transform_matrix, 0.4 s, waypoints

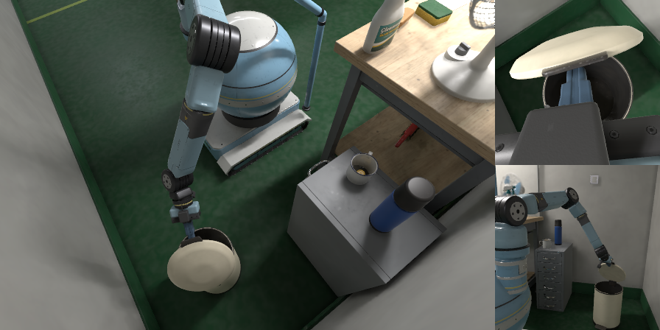R 650 655 559, 31 67 -67, 91 -42 1, 0. Camera 571 1007 1494, -23 -44 -87, -82 57 -7
matrix: 0.275 0.908 0.315 0.650 0.610 -0.418 0.673 0.655 0.743 0.007 -0.670 0.559; gripper: 0.000

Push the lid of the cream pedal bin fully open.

matrix: 0.272 0.909 0.317 0.677 0.604 -0.418 0.678 0.741 0.749 0.007 -0.663 0.593
